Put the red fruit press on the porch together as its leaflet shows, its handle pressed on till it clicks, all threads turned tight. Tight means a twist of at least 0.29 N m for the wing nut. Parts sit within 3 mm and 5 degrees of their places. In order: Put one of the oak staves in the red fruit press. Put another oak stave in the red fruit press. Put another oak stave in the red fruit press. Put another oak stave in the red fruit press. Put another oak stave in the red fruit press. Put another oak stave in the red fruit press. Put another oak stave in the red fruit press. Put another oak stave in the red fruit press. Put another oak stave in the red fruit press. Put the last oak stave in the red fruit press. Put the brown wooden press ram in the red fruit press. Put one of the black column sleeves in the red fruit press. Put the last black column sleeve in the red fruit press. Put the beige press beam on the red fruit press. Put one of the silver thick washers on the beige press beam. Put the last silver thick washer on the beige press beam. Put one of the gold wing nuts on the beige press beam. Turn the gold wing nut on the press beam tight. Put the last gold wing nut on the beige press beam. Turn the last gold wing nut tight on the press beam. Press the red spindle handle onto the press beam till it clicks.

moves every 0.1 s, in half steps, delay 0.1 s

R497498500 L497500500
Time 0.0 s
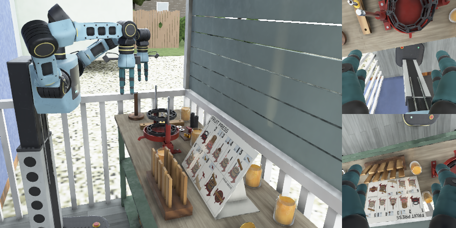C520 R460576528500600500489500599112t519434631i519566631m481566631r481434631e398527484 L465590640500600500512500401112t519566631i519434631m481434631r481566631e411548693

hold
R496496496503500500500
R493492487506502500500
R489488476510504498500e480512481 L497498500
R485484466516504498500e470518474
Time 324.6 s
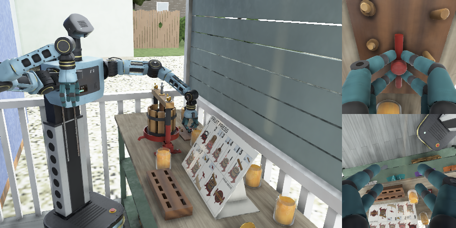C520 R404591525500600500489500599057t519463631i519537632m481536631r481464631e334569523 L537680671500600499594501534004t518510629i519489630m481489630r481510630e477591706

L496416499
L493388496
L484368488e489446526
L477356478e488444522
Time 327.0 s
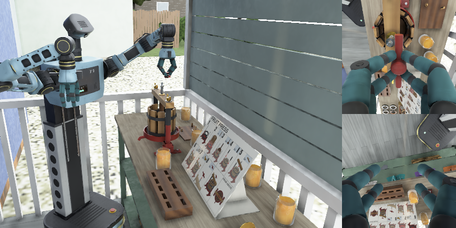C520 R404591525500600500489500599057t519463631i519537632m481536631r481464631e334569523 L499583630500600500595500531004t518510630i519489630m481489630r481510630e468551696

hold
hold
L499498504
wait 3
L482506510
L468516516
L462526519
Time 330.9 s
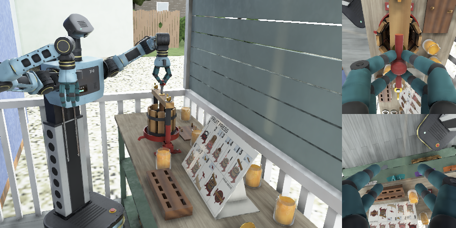C520 R403591525500600500489500599057t519463631i519537632m481536631r481464631e334569523 L492594633500600500595500532004t519510630i519489630m481490630r481510630e468555704

L499524501t499472482i500540468m500540468
hold
hold
L499514501
L499506501
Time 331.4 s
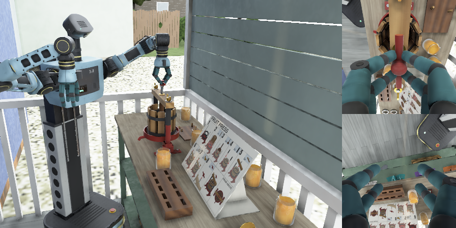C520 R403591525500600500489500599057t519463631i519537632m481536631r481464631e335569523 L492595633501600499595500532004t518510630i519490630m481490630r481510630e468555704

L499498501
L499492501
L499490501
hold
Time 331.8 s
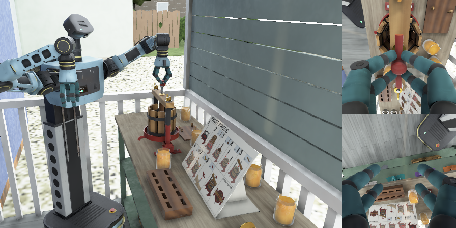C520 R404591525500600500489500599057t519463631i519537632m481536631r481464631e335569523 L492594633500600500595500532004t518510629i519489630m481490630r481510630e468555704

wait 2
Lt500485492i500524487m500523487r500476486
Lt500501500i500499500m500499500r500501500
Lt500502500i500498500m500498500r500502500
Lt500504500i500496500m500497500r500504500
Lt500508501i500493500m500493500r500509500
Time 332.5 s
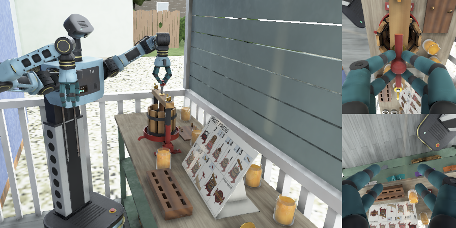C520 R404591525500600500489500599057t519463631i519537632m481536631r481464631e334569523 L492594633500600500595500532008t518511630i519487631m481487630r481512631e468554704

Lt500508501i500493500
Li500494500m500494500
hold
Lt500502500m500498500
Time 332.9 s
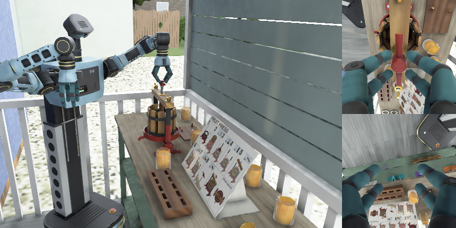C520 R404591525500600500489500599057t519463631i519537632m481536631r481464631e334569523 L492593633500600500595500532023t518520631i519480631m481481630r481520631e468554704

hold
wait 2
L499478501t500507500i500493500m500493500r500507500
L497456506t500519500i500481500m500481500r500519500
L498432523t500521500i500479500m500478500r500521500
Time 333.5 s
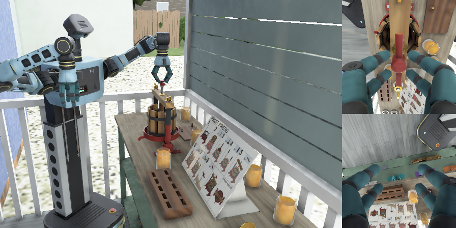C520 R404591525500600500489500599057t519463631i519537632m481536631r481464631e334569523 L492591633500600500595500532032t518525631i519476631m481477631r481523631e468553703

L497424550t500515500m500483500r500517500
L497426585i500491500m500491500
L496438612
L496450626e474512577
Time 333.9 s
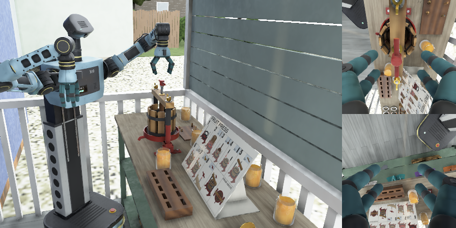C520 R403591525500600500489500599057t519463631i519537632m481536631r481464631e334569523 L492579642500600500595500531068t518543631i519458631m481458631r481542631e465552711

L496460623e465504575
L496470601e461492559
L495478575e463486542
L496486543e474488522
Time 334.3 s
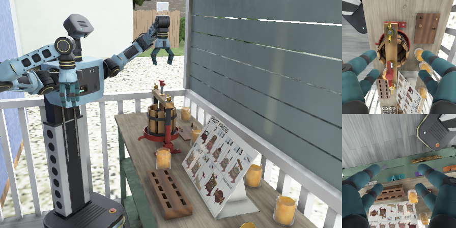C520 R404591525500600500489500599057t519463631i519537632m481536631r481464631e334569523 L492572662500600499595500532069t518543631i519457631m481457631r481543631e458552722

L498492520
hold
hold
L497500503
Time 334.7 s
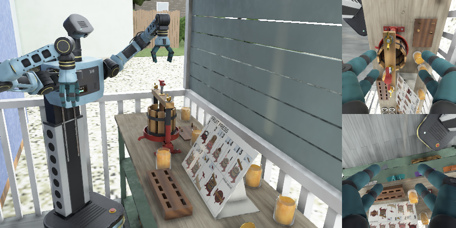C520 R404591525500600500489500599057t519463631i519537632m481536631r481464631e335569523 L491571665500600500595500531069t518543631i519457631m481457631r481543631e457552723

hold
hold
hold
hold
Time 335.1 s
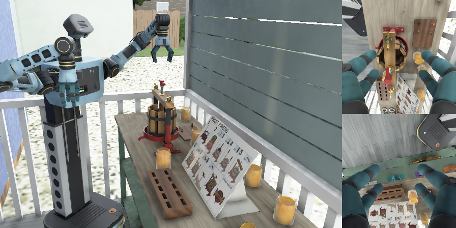C520 R404591525500600500489500599057t519463631i519537632m481536631r481464631e335569523 L491571666500600500595500532069t518543631i519457631m481457631r481543631e456552724

hold
hold
hold
hold
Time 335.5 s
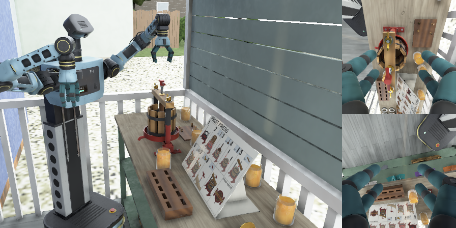C520 R404591525500600500489500599057t519463631i519537632m481536631r481464631e335569523 L491571665500600500595500532069t518543631i519457631m481457631r481543631e456552724

hold
hold
hold
hold
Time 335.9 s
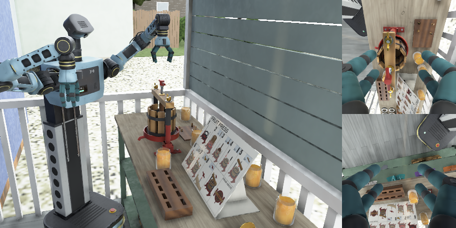C520 R404591525500600500489500599057t519463631i519537632m481536631r481464631e335569523 L491571666500600500595500532069t518543631i519457631m481457631r481543631e456552724

done
